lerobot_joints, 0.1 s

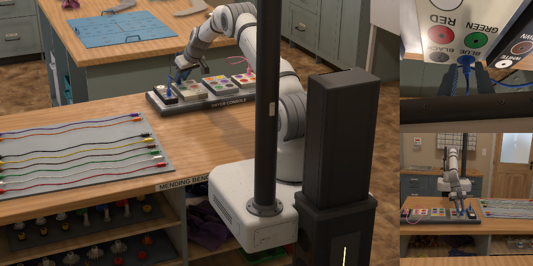R joints 1 62 58 24 30 -39, 886 38 83, 52 20 -83, -35 94 0, 26. Torso joints 544. Base. Camera -1238 728 937, 85 -30 -44, -35 -94 -2
{"j1.pos": 0.6, "j2.pos": 61.6, "j3.pos": 58.4, "j4.pos": 24.5, "j5.pos": 30.0, "j6.pos": -39.3, "grip.pos": 24, "t1.pos": 543.6, "forward.pos": 0.0, "left.pos": 0.0, "turn_left.pos": 0.0}

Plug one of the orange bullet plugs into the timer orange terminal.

{"j1.pos": 0.7, "j2.pos": 58.3, "j3.pos": 60.5, "j4.pos": 23.2, "j5.pos": 32.3, "j6.pos": -38.9, "grip.pos": 24, "t1.pos": 543.6, "forward.pos": 0.0, "left.pos": 0.0, "turn_left.pos": 0.0}
